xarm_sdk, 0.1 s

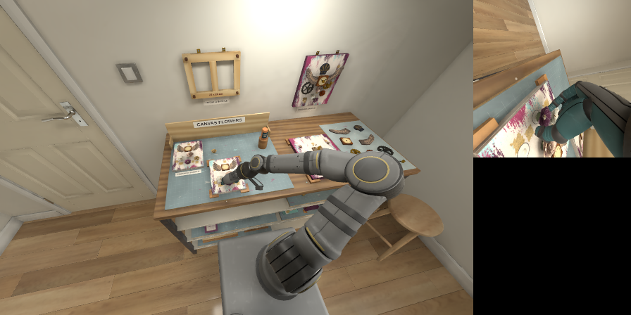R 413 113 874, 41 6 -91, -9 100 3, 19, tips 13 16 104, 13 60 105, 5 36 61. Base. Camera 17 145 1493, 65 -11 -75, -17 -99 0
arm.set_servo_cartesian([412.9, 112.7, 874.0, 178.1, 24.5, -175.6])
arm.set_gripper_position(205)
arm.move_thumb(12.7, 15.9, 104.3)
arm.move_index(12.9, 59.6, 105.3)
arm.move_middle(4.9, 36.4, 61.1)
base.move(0.0, 0.0, 0.0)

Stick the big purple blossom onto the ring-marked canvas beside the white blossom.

arm.set_servo_cartesian([413.6, 112.8, 866.7, 178.1, 24.5, -175.6])
arm.set_gripper_position(170)
arm.move_thumb(12.8, 18.0, 104.0)
arm.move_index(13.0, 57.8, 105.0)
arm.move_middle(4.9, 36.4, 61.0)
base.move(-0.1, -0.1, 0.0)
